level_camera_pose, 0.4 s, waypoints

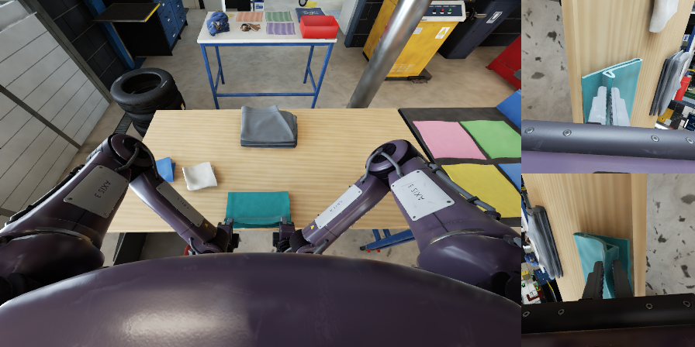R 87 669 197, 3 61 79, -1 79 -61, 12. L -115 668 195, 3 62 79, 2 -79 62, 5. Base. Head 0 58. Camera 1503, 0 85 53, 100 0 0
R522667299503561579499579439012 L471667299503562579502421562005 B500500500 E500500

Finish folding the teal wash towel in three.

R522667299503561579499579439017 L471667299502561579502421561017
